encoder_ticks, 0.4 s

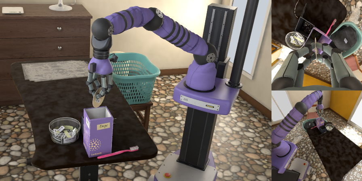R joints 43 57 55 51 -43 88 -85, 643 -248 252, 0 0 -100, 16 99 0, 0, tips 19 -8 146, 18 4 146, -18 6 146, -18 -5 146. Torso joints 500. Camera 1627 326 824, -83 -36 -43, -43 90 8
2541,2693,2671,2626,1556,3054,1081,0,19,-8,146,18,4,146,-18,6,146,-18,-5,146,500

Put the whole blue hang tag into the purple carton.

2545,2699,2668,2635,1554,3039,1081,0,19,4,140,18,-13,137,-18,-13,136,-18,15,135,500
